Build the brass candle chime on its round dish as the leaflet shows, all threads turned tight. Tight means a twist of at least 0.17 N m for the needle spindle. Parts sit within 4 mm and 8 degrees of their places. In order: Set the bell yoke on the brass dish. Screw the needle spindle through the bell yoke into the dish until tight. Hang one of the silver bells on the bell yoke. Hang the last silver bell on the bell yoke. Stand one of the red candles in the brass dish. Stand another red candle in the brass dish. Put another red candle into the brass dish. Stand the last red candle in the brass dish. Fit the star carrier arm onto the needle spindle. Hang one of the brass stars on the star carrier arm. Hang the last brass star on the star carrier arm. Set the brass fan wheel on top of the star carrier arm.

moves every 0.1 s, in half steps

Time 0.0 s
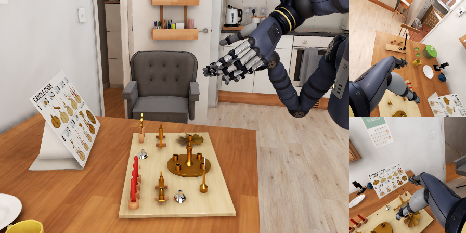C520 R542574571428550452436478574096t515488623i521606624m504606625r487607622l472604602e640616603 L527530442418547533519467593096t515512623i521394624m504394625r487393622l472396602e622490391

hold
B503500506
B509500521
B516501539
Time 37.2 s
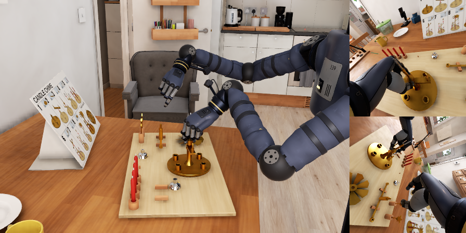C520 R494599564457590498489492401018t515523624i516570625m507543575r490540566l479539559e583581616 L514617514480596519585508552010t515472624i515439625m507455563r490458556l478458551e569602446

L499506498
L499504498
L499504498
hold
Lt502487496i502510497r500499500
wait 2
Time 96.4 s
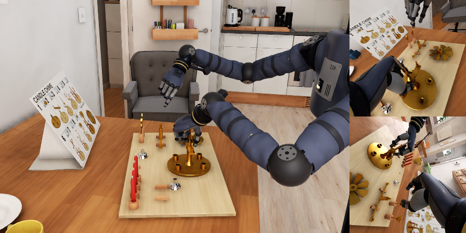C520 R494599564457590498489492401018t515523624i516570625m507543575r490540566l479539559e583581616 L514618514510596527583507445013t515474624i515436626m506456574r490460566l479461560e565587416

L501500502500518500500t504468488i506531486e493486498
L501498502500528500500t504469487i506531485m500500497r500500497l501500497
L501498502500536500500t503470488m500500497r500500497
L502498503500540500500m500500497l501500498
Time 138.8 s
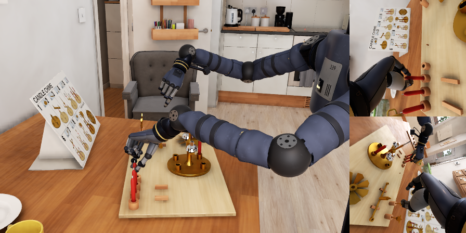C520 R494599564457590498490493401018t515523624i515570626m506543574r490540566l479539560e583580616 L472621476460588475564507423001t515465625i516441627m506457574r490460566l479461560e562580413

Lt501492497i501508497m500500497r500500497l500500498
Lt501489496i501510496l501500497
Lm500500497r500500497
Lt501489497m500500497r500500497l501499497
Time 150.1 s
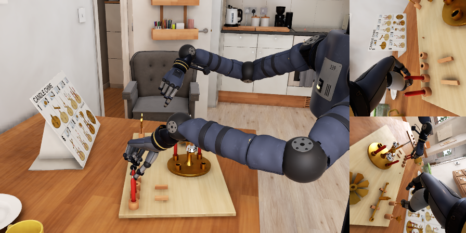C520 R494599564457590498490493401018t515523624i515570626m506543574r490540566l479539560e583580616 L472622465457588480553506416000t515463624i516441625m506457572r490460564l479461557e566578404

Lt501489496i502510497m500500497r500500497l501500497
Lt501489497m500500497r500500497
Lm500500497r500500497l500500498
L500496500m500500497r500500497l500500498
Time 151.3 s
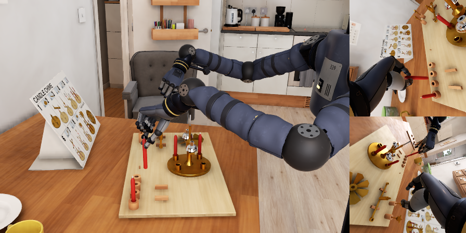C520 R494599564457590498490493401018t515523624i515570626m506543574r490540566l479539560e583580616 L482598472456588482549507413000t515463625i516441626m507455563r490459556l479459551e565569400

L572438553502510499500
L575446557499510498500
L577454560499510498500
L579458563500508500500
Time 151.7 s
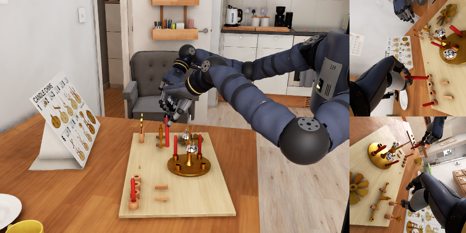C520 R494599564457590498490493401018t515523624i515570626m506543574r490540566l479539560e583580616 L498586484455588485543507410000t515463625i516441626m507455563r490457556l478458551e564566401

L582470563500508500500
L583482565500510500500
L583502565500510497500e483500528
L581522562500508497500
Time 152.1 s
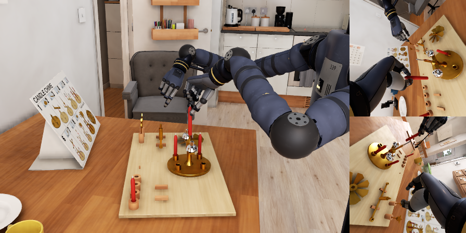C520 R494599564457590498490493401018t515523624i515570626m506543574r490540566l479539560e583580616 L516584499454588488537507407000t515463625i516441626m507455563r490457556l478458551e561565405

L570552553500508500500
L554574542500508500500
L534586525500508500500
L520584513502508499500
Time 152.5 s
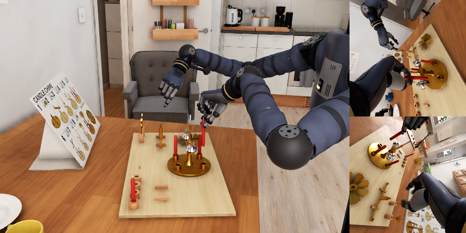C520 R494599564457590498490493401018t515523624i515570626m506543574r490540566l479539560e583580616 L526600506453588491531507405000t515463625i516441626m507455563r490457556l478458551e561574410

L508568504
L503546500500502500500
L500522500
L500506500
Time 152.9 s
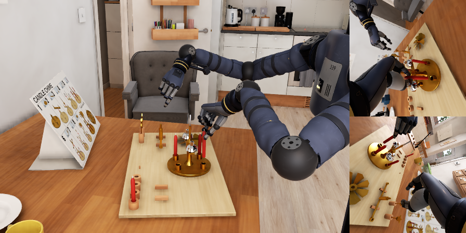C520 R494599564457590498490493401018t515523624i515570626m506543574r490540566l479539560e583580616 L527608507453588492530507405000t515463625i516441626m507455563r490457556l478458551e564580409

hold
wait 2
L502502499501500502500
L503506498504500505500
L503508498
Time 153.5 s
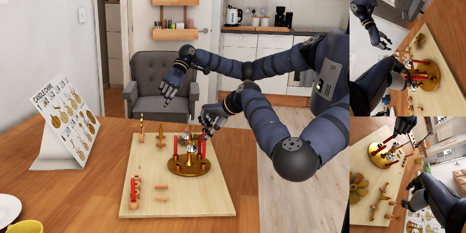C520 R494599564457590498490493401018t515523624i515570626m506543574r490540566l479539560e583580616 L527609507452587493530508405000t515463625i516441626m507455563r490457556l478458551e565581408

L500510497
L499512498t502490497
L500514500
L500512500
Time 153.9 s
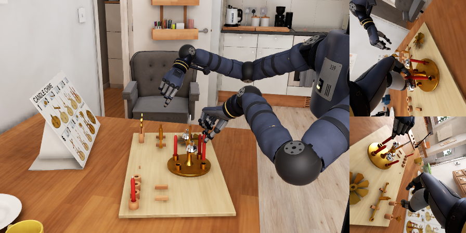C520 R494599564457590498490493401018t515523624i515570626m506543574r490540566l479539560e583580616 L527612506452587493530509405000t516463625i516441625m507455563r490457556l478458551e566582408

L500510500
L500510500
L500512500
L500512500
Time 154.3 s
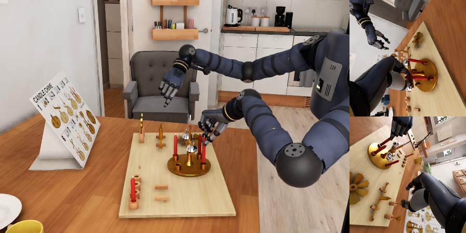C520 R494599564457590498490493401018t515523624i515570626m506543574r490540566l479539560e583580616 L527614506452587493530509405000t516463625i516441625m507455563r490457556l478458551e567583408

L502510499
L502508499
L500508500
L500508500
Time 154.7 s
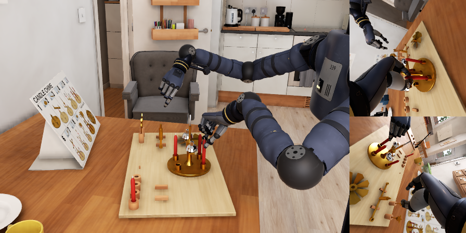C520 R494599564457590498490493401018t515523624i515570626m506543574r490540566l479539560e583580616 L527616506452587493530509405000t516463625i516441625m507455563r490457556l478458551e567584408

L500508500
L500508500
L500510500
L501508502
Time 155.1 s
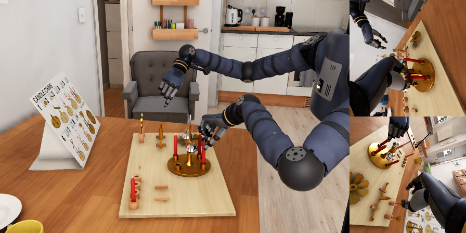C520 R494599564457590498490493401018t515523624i515570626m506543574r490540566l479539560e583580616 L527618506452587493530509405000t516463625i516441625m507455563r490457556l478458551e568585408

L500506500
L500504500
L500504500
L500504500
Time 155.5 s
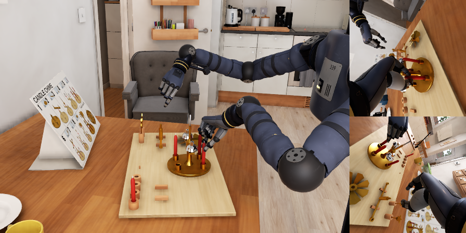C520 R494599564457590498490493401018t515523624i515570626m506543574r490540566l479539560e583580616 L527619507452587493530509405000t516463625i516441625m507455563r490457556l478458551e568586408

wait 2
Lt502492498i501508498
Lt500497499i500503499
Lt500501500i500499500
Lt500502500i500498500
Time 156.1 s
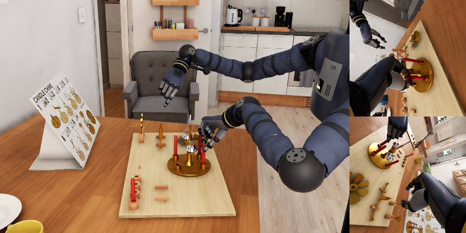C520 R494599564457590498490493401018t515523624i515570626m506543574r490540566l479539560e583580616 L527619507452587493530509405001t515464625i516439626m507455563r490457556l478458551e568586408

Lt501503500i500497500
Lt501504500i500496500
Lt500508500i499495500m500500502r500502504l500501504
Li499498500m500501507r500501504l500501503
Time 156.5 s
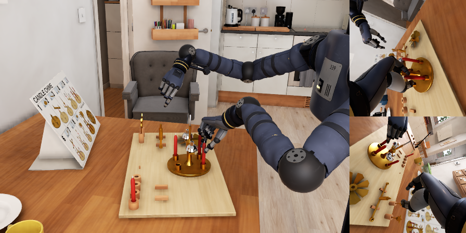C520 R494599564457590498490493401018t515523624i515570626m506543574r490540566l479539560e583580616 L527620506452587493530509405010t515470625i516434626m507456565r490458558l478459553e568586408

Lm500501505r500502507l501502505
Lt500501500l500500503
Lm500501504r500500503l500500503
Lr500500502l500500502
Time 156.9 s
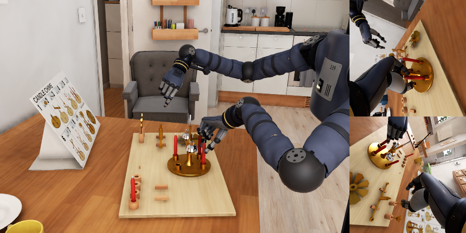C520 R494599564457590498490493401018t515523624i515570626m506543574r490540566l479539560e583580616 L527620506452587493530509405011t515472625i515434626m507457571r490459564l478460557e568586408

Lr500500502
Lm500500502l500500501
L502496499m500499502r500500501l500500501
L502482499e492484499
L500464500
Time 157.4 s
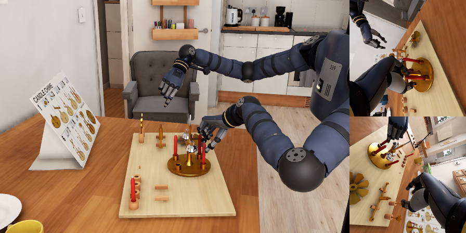C520 R494599564457590498490493401018t515523624i515570626m506543574r490540566l479539560e583580616 L527618506452587493530509405012t515472625i515434626m507457574r490459565l478460559e568585407

L500448500500498500500l501500501
L494442495
L471446474499496498500l501501501
L448454451499492498500t500501500i500499500
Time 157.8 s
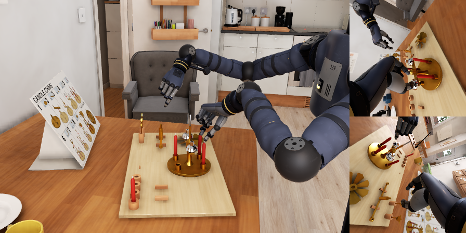C520 R494599564457590498490493401018t515523624i515570626m506543574r490540566l479539560e583580616 L525607504452587492531509405012t515472625i515434626m507457574r490459566l479461560e565578406

L433466437502490499500
L429476431500490500500
L426486428499490498500
L425490429499490498500
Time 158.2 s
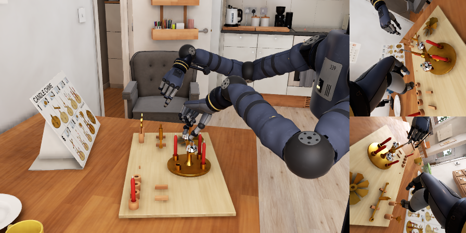C520 R494599564457590498490493401018t515523624i515570626m506543574r490540566l479539560e583580616 L510601490453588488538508408013t515473625i515434626m507457574r490460566l479461560e568572399

L426494431500490500500
L426498431500490500500
L425502429500490500500
L425504429500490500500e503484490
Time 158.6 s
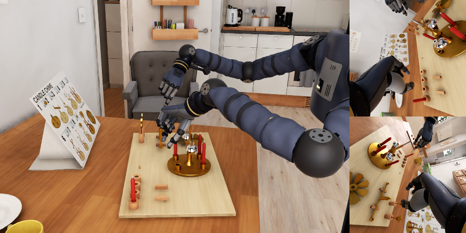C520 R494599564457590498490493401018t515523624i515570626m506543574r490540566l479539560e583580616 L493601474455588485545508411013t515473625i515434626m507457574r490460566l479461560e570569395

L427510429498490501500
L429514431498490501500
L433524437500492500500
L442532446500492500500
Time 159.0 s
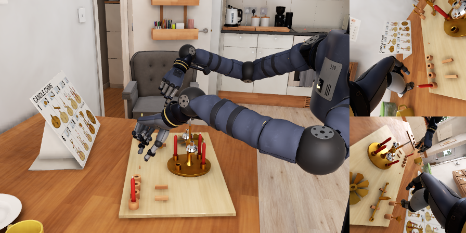C520 R494599564457590498490493401018t515523624i515570626m506543574r490540566l479539560e583580616 L478604460457588482551507414013t515473625i515434626m507457574r490460566l479461560e569568395

L464540465
L486540485
L499526498498498501500
hold
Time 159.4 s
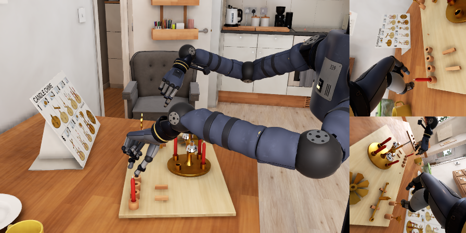C520 R494599564457590498490493401018t515523624i515570626m506543574r490540566l479539560e583580616 L473611455457588480553507416013t515473625i515434626m507457574r490460566l479461560e569571396

L501498502500500500500
hold
hold
L498514494
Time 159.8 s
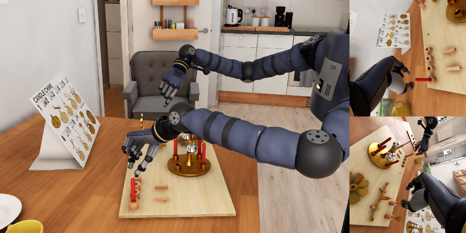C520 R494599564457590498490493401018t515523624i515570626m506543574r490540566l479539560e583580616 L473611455457588480553507416013t515473625i515434626m507457574r490460566l479461560e569571396

L497530490
L497538492
L499538496t500497499i500502499
L499530498t500498500i500502500
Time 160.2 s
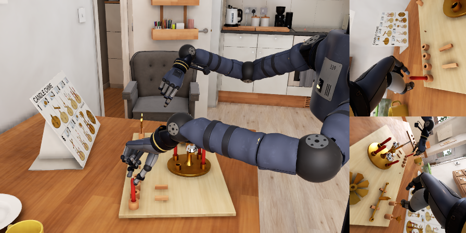C520 R494599564457590498490493401018t515523624i515570626m506543574r490540566l479539560e583580616 L473618453457588480553507416012t515473624i515434625m507457574r490460566l479461560e570573397

L500522500
L500510500
hold
hold
Lt500495500i500505500
